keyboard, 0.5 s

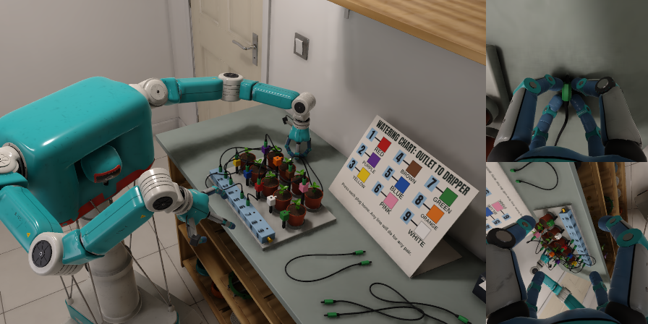R -74 755 809, 47 76 44, -77 12 63, 100, tips 0 -57 124, 57 0 123, 0 57 123, -57 0 123. L 202 989 1404, -5 100 -4, 18 4 98, 19, tips 0 17 122, 16 0 122, 0 -16 122, -15 0 122. Base. Camera 1003, 0 59 81, 100 0 0

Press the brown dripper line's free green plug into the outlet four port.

L> a22 w37 e10 x3
